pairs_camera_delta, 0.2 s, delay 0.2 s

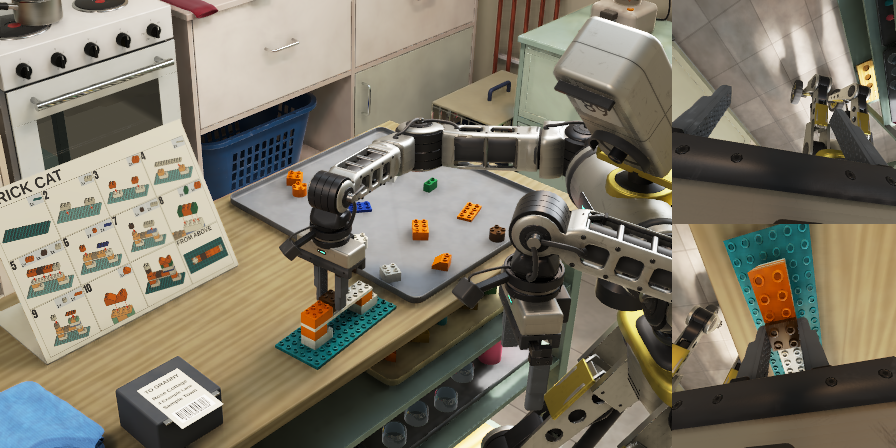R -8 127 1720, 0 85 52, -78 -33 54, 30. L 230 178 1237, 0 85 52, -9 -52 85, 110. Base. Camera 1081, 0 -85 -52

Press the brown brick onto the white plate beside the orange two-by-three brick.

R: position x=+0 y=+2 z=+1 rotation rx=+0.0 ry=+0.0 rz=+0.1 grip=-30 | L: position x=+0 y=+0 z=+0 | base forward=+0 left=+0 turn_left=+0.0
